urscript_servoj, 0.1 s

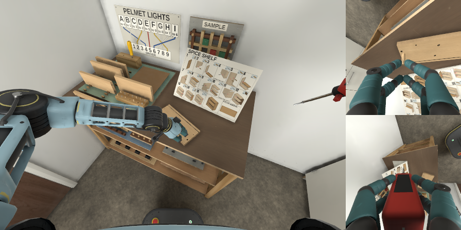R joints 96 99 -47 124 -75 105 67, 347 -405 485, 47 0 -88, -67 64 -36, 30, tips 19 -22 130, 19 24 130, -19 26 130, -19 -25 130. L joints 82 27 -111 104 -120 38 120, 456 -41 113, 26 -47 -84, 87 49 0, 4, tips 19 9 131, 19 -10 132, -19 -6 130, -19 7 130. Torso joints 771. Base. Head 0 52. Camera 126 -5 665, 62 0 -79, 0 -100 0
servoj([1.6777, 1.7326, -0.8267, 2.1555, -1.3149, 1.8395, 1.1778]) # right
rq_move(187) # right
set_thumb([0.019, -0.022, 0.130]) # right
set_index([0.019, 0.024, 0.130]) # right
set_middle([-0.019, 0.026, 0.130]) # right
set_ring([-0.019, -0.025, 0.130]) # right
servoj([1.4383, 0.4766, -1.9309, 1.8088, -2.0921, 0.6663, 2.0891]) # left
rq_move(247) # left
set_thumb([0.019, 0.009, 0.131]) # left
set_index([0.019, -0.010, 0.132]) # left
set_middle([-0.019, -0.006, 0.130]) # left
set_ring([-0.019, 0.007, 0.130]) # left
set_torso([0.771])
set_base([0.000, 0.000, 0.0000])
set_head([0.0004, 0.9061])

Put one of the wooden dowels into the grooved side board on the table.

servoj([1.6775, 1.7205, -0.8223, 2.1552, -1.3173, 1.8463, 1.1877]) # right
rq_move(220) # right
set_thumb([0.018, 0.012, 0.113]) # right
set_index([0.021, -0.028, 0.088]) # right
set_middle([-0.017, -0.028, 0.083]) # right
set_ring([-0.017, 0.028, 0.081]) # right
servoj([1.4383, 0.4811, -1.9323, 1.8078, -2.0876, 0.6611, 2.0822]) # left
rq_move(255) # left
set_thumb([0.019, 0.005, 0.129]) # left
set_index([0.019, -0.003, 0.129]) # left
set_middle([-0.019, -0.003, 0.129]) # left
set_ring([-0.019, 0.003, 0.129]) # left
set_base([-0.018, -0.025, 0.0118])
set_head([-0.0022, 0.9069])
